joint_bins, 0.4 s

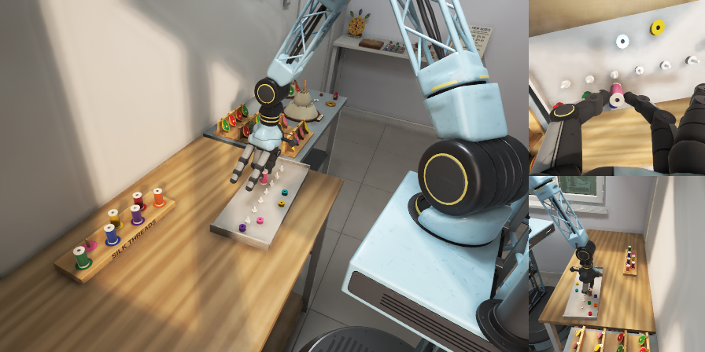R joints 34 40 22 119 -27 26 -83, 599 -148 69, 0 4 -100, 0 100 4, 22, tips 0 -24 176, 30 124 157, 0 21 178, -30 125 157. Torso joints 545. Camera 94 637 713, 44 -69 -58, -81 -58 6

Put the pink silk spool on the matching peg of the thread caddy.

128 126 129 128 129 130 128 7 128 136 125 128 119 135 128 117 124 128 119 135 128
